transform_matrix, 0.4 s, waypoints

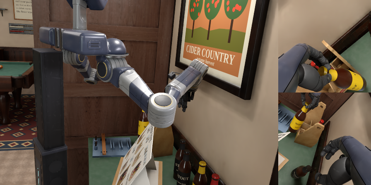R 427 -301 424, 0 0 -100, 54 84 1, 41, tips 15 19 124, 24 74 125, 6 75 125, -10 40 66, -22 39 60. L 445 15 333, 6 -3 -100, -86 51 -7, 11, tips 15 -35 123, 23 -55 123, 5 -66 127, -10 -43 56, -22 -42 51. Base. Camera -406 -1053 788, 58 77 -27, 81 -59 6
right matrix: -0.840 0.543 0.004 0.427 0.543 0.840 0.005 -0.301 -0.001 0.006 -1.000 0.424; gripper: 0.041; thumb: 0.015 0.019 0.124; index: 0.024 0.074 0.125; middle: 0.006 0.075 0.125; ring: -0.010 0.040 0.066; little: -0.022 0.039 0.060
left matrix: -0.514 -0.856 0.060 0.445 -0.858 0.513 -0.035 0.015 -0.001 -0.069 -0.998 0.333; gripper: 0.011; thumb: 0.015 -0.035 0.123; index: 0.023 -0.055 0.123; middle: 0.005 -0.066 0.127; ring: -0.010 -0.043 0.056; little: -0.022 -0.042 0.051
base: 0.000 0.000 0.000

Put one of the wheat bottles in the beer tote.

right gripper: 0.040; index: 0.024 0.075 0.125; little: -0.021 0.039 0.059
left matrix: -0.514 -0.856 0.060 0.452 -0.858 0.513 -0.036 0.014 0.000 -0.070 -0.998 0.334; gripper: 0.000; thumb: 0.012 -0.050 0.118; index: 0.023 -0.056 0.123; middle: 0.005 -0.047 0.119; little: -0.021 -0.042 0.051
